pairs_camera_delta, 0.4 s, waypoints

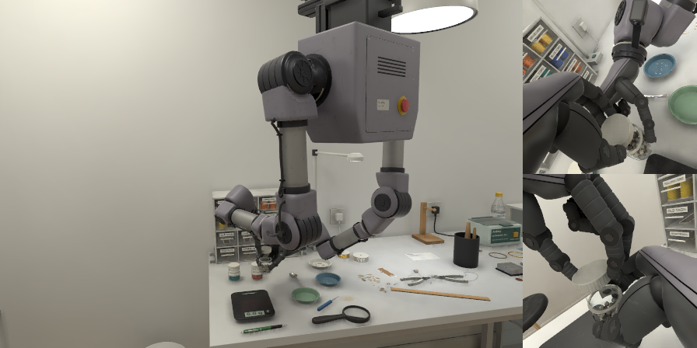R 14 318 1159, -56 63 -53, -76 -13 64, 38, tips 14 19 124, 23 71 125, 5 74 125, -12 42 56, -28 39 51. L 9 259 1153, 4 99 12, -56 13 -82, 36, tips 14 -22 124, 23 -74 125, 5 -71 125, -12 -42 56, -28 -40 52. Base. Camera 1332, -3 -99 -13

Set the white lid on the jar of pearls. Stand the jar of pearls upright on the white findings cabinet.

R: position x=-1 y=+0 z=-1 rotation rx=+1.0 ry=+0.0 rz=-0.2 grip=-15 thumb thumb_x=+4 thumb_y=+35 thumb_z=-11 index index_x=-1 index_y=-17 index_z=-5 middle middle_x=+0 middle_y=-18 middle_z=-7 ring ring_x=+0 ring_y=+0 ring_z=+0 little little_x=+0 little_y=+0 little_z=+0 | L: position x=+0 y=+20 z=+2 rotation rx=+0.0 ry=+0.0 rz=-0.6 grip=-15 thumb thumb_x=+5 thumb_y=-30 thumb_z=-9 index index_x=-1 index_y=+16 index_z=-3 middle middle_x=+0 middle_y=+14 middle_z=-4 ring ring_x=+0 ring_y=-1 ring_z=-1 little little_x=+0 little_y=-1 little_z=-1 | base forward=+0 left=+0 turn_left=+0.0
